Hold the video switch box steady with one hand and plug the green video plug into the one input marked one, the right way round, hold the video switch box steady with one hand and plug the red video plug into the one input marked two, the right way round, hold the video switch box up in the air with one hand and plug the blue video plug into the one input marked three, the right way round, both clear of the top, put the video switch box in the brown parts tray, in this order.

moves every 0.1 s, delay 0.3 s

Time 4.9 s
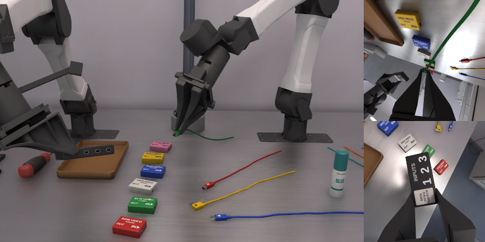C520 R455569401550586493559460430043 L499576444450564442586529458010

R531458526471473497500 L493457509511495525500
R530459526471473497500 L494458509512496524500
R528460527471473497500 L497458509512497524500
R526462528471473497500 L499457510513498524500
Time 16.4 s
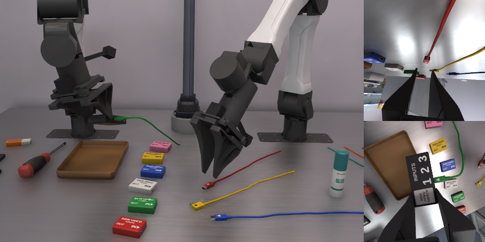C520 R458569442523597509594480471043 L515595423451572451569497428028

hold
L500503500
hold
L500503500500500500472
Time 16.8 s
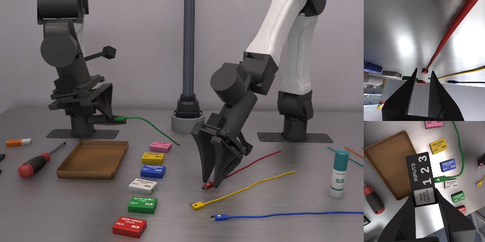C520 R458569442523597508594480471043 L516600423452572451569497428028

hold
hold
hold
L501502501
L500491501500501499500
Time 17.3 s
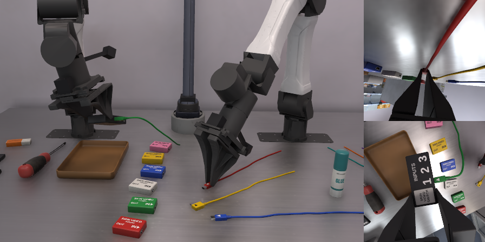C520 R458569442523597508594480471043 L515600423451572450569497428010

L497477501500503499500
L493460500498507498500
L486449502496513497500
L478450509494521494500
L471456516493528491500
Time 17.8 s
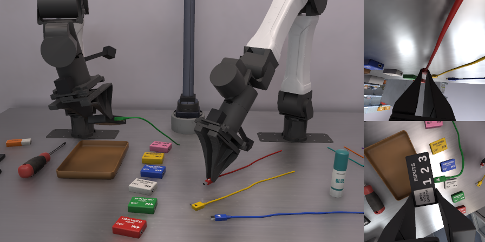C520 R458569442523597508594480471043 L515596424452573452568497426010

L468462521492533490500
L468466523491534490500
L469470525491534491500
L468473527490533492500
